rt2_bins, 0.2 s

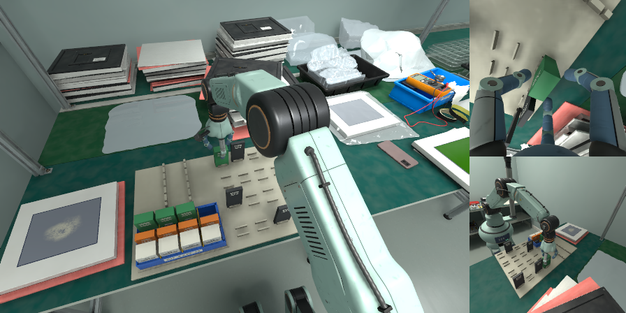R 605 98 844, -1 1 -100, 100 0 -1, 61, tips 0 -39 147, 33 19 147, -33 19 146. Base. Camera 52 190 1437, 63 -17 -75, -26 -96 0

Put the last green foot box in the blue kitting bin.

0 128 128 123 128 128 128 145 128 128 128 128 128 128 128 128 128 128 128 128
